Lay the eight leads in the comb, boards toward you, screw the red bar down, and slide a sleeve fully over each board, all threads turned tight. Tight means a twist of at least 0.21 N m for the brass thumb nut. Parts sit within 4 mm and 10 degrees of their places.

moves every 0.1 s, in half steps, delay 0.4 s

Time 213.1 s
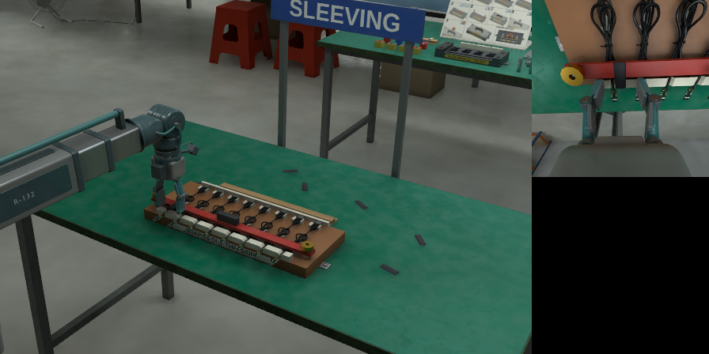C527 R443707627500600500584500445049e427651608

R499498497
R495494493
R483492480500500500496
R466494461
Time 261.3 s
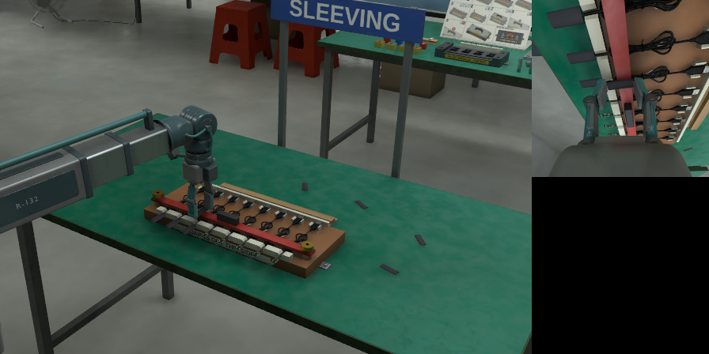C527 R463705620500600500563500578044e444650603

R500500500500500500510
R500500500500500500508
hold
hold
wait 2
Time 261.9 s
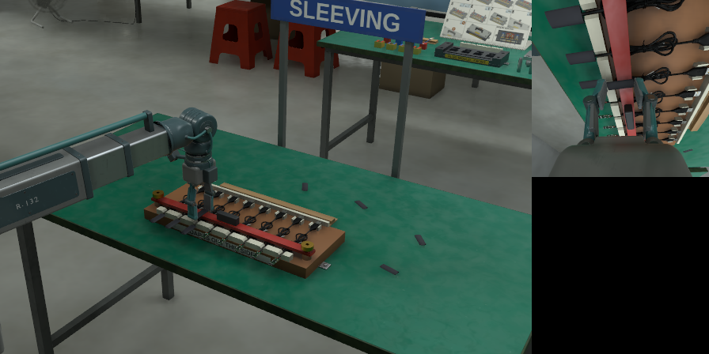C527 R463706620500600500563500578044e444651603

R500496500500502500500
R500490500500504500500
R499486497500518500500
R497486496500540500500
R496490494500570500500
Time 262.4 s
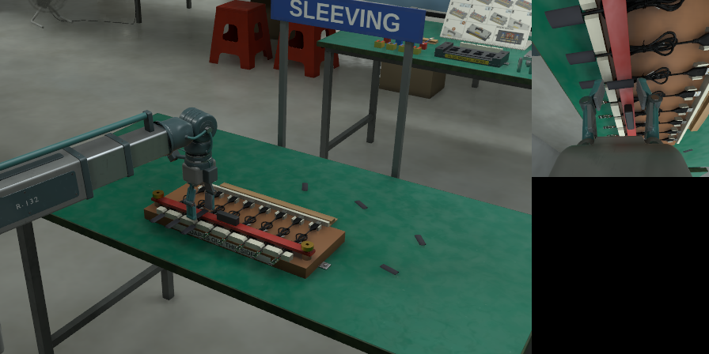C527 R463706620500600500563500578053e444651603

R495492493500600500500
R494494490500622500500
R493496488500634500500
R493500488500636500500
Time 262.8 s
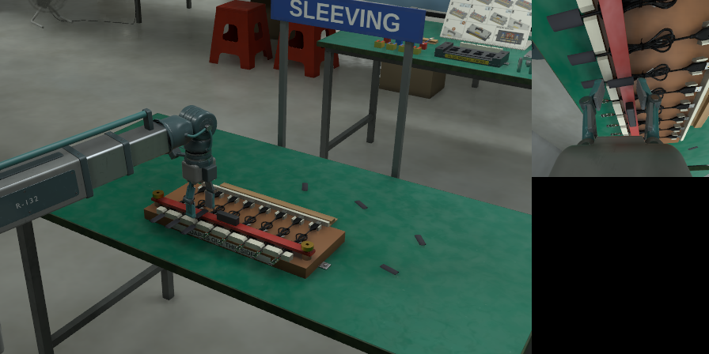C527 R462704619500600500569500573052e444649603

R493502488500632500500
R494504490500616500500
R495506493500592500500
R496512494500562500500
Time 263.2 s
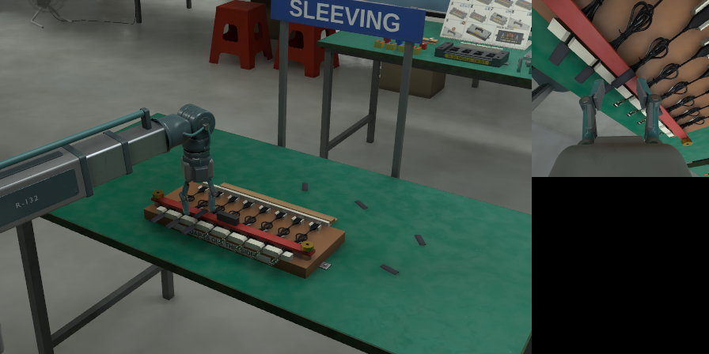C527 R462703618500600500597500522052e443648601

R497520496500534500500
R499520497
R500516500
hold
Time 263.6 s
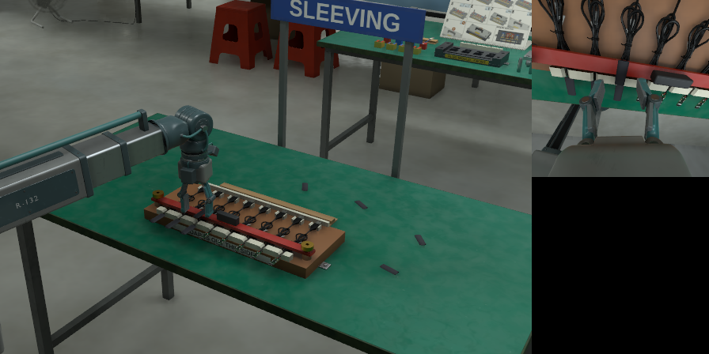C527 R460704616500600500591500458052e442649600

hold
hold
hold
hold
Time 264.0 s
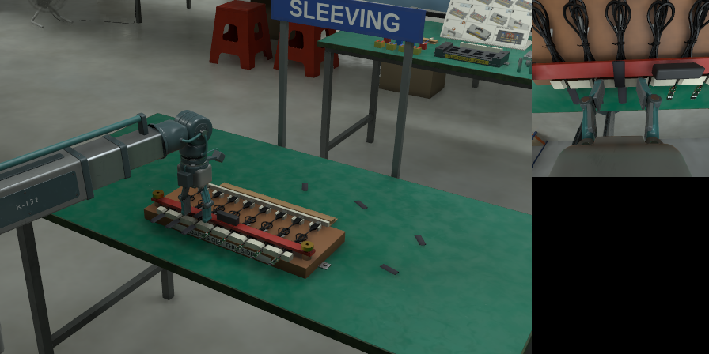C527 R460707616500600500584500445052e442651599

hold
R500500500500500500460
hold
hold
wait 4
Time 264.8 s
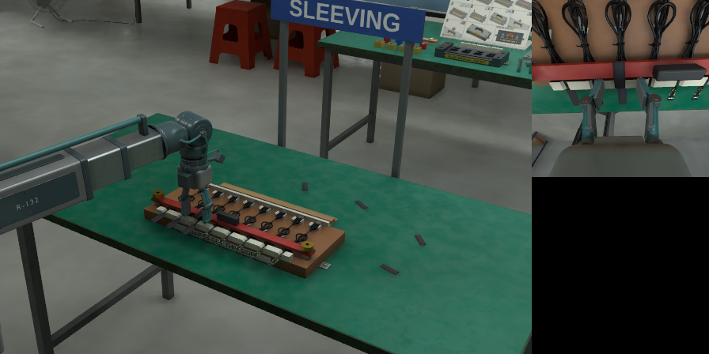C527 R460707616500600500584500445051e442652599

hold
R500496496500500500496
R498492490
R497490470
